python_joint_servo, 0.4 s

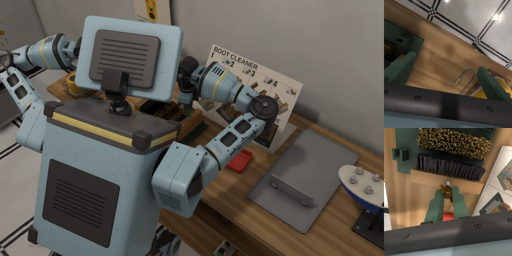R joints 130 28 -80 112 -81 99 -14, 446 -80 905, 0 1 -100, 99 16 1, 17. L joints 152 68 -93 134 -66 99 -112, 359 281 947, -1 0 -100, 0 100 0, 110. Torso joints 289. Base. Camera -525 -587 1955, 62 31 -72, 43 -90 -3
right.servo_j([2.267, 0.485, -1.404, 1.951, -1.416, 1.724, -0.247])
right.gripper.move(0.017)
left.servo_j([2.654, 1.182, -1.616, 2.334, -1.152, 1.736, -1.959])
left.gripper.move(0.110)
torso.move(0.289)
base.move(0.000, 0.000, 0.000)

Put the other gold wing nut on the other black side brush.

right.servo_j([2.253, 0.477, -1.415, 1.956, -1.439, 1.712, -0.238])
right.gripper.move(0.000)
